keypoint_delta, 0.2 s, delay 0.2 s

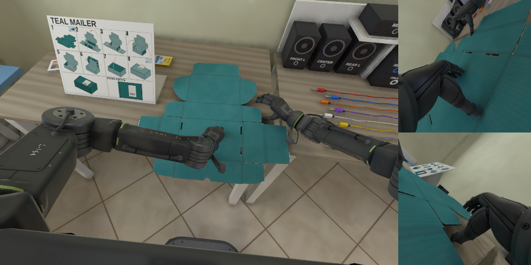R 242 553 487, -49 69 54, -46 -73 51, 66, tips 13 0 105, 18 79 106, 3 79 105, -10 79 102, -24 80 90. L 59 584 346, 2 97 22, -54 20 -82, 81, tips 12 11 103, 18 -89 104, 3 -90 105, -11 -90 102, -24 -88 86. Base. Head 5 55. Camera 1397, 0 82 57, 100 0 0

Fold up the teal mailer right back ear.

R457476509510508490505516496t500500500i500500500m500501500r500500500l500501500 L499502513499496476499512479t501500500m500500500
